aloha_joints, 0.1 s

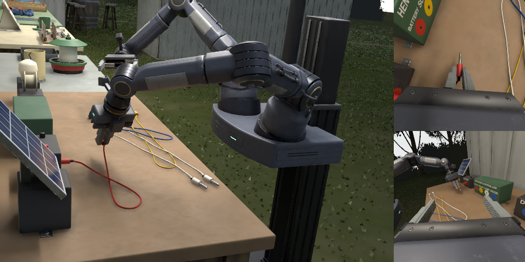R joints 48 40 9 86 56 88 49, 489 -316 188, 36 93 -7, 93 -36 -8, 110. L joints 26 63 50 74 135 -53 -53, 615 102 64, 15 -47 -87, -97 -23 -4, 12. Torso joints 511. Base. Camera 858 1315 502, -38 -87 -30, -92 37 9
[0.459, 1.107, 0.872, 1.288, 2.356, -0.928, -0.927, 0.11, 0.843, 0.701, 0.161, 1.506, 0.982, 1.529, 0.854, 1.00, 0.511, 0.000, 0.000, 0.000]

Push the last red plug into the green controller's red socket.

[0.345, 1.083, 0.777, 1.318, 2.303, -0.815, -0.660, 0.00, 0.843, 0.701, 0.161, 1.506, 0.982, 1.529, 0.854, 1.00, 0.511, 0.000, 0.000, 0.000]
